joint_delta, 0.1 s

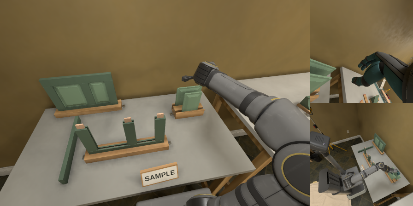R joints 104 27 107 107 89 -48 -107, 528 -195 317, 34 -37 -87, 73 -48 49, 32, tips 12 17 105, 18 61 105, 4 62 106. Torso joints 462. Base. Camera 27 138 662, 73 -13 -67, -18 -98 0

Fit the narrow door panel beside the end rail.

R375499386452534512366499t500500500i500500500m500500500
